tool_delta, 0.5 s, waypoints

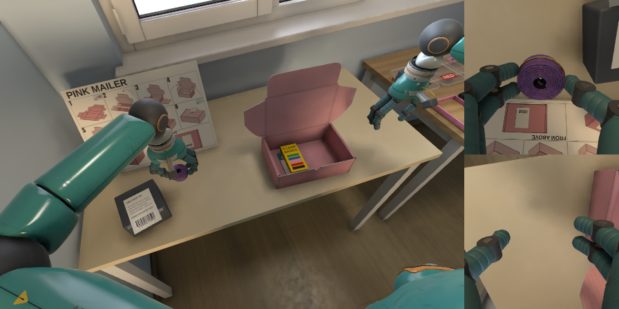R 416 503 498, -1 100 1, -98 -1 -22, 67, tips 0 -43 146, 12 41 147, -12 41 147. L -192 525 367, -4 99 15, -96 0 -28, 44, tips 0 31 145, 12 -31 147, -12 -30 146. Base. Camera 657, -6 78 62, 100 8 0

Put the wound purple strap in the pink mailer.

R500500501500500500501t500500500i500500500m500500500 L506317506509501553485t500491498i500507499m500506499 B500500500
